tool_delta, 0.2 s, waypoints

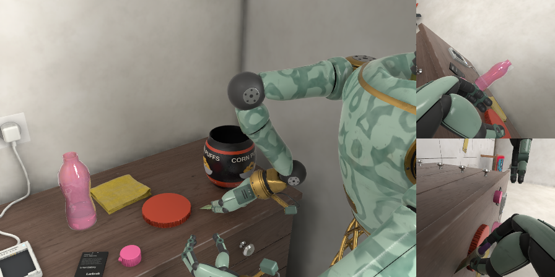R 25 556 730, -45 64 63, -82 0 -58, 6, tips 13 25 104, 13 51 106, 6 37 55. L -7 533 587, -13 -15 98, 99 -6 13, 32, tips 13 -17 105, 18 -61 106, 4 -61 105. Camera 599, 0 46 89, 100 0 0

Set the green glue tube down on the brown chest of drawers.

R524498502500500500494t501508498i501493498m500500500 L500500500500501501501t499500500i500500500m500501500
